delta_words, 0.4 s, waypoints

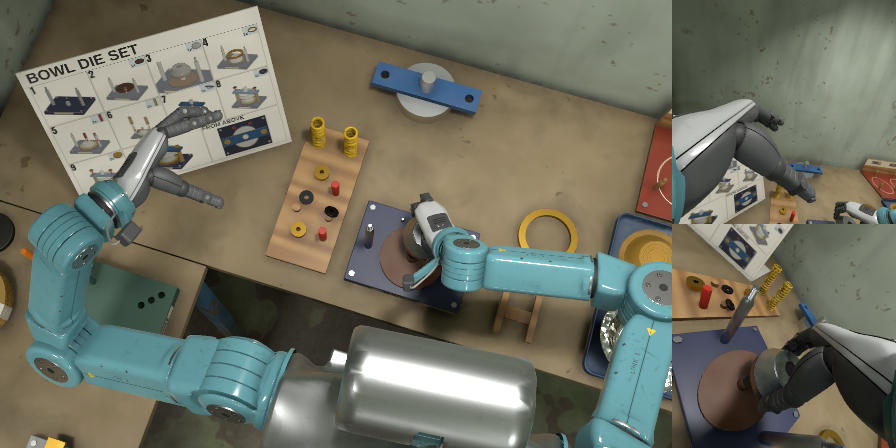R 144 1402 381, 0 100 0, -21 0 98, 74, tips 15 1 125, 22 90 126, 4 90 125. L -178 1030 389, 84 53 15, 4 22 -98, 96, tips 15 12 123, 21 -106 124, 4 -106 125. Base. Camera 1489, -1 96 28, 100 1 0

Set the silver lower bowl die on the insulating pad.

R left 23 down 15 near 24 tipaway 0 close 15t503554489i498464495m501479497 L near 1
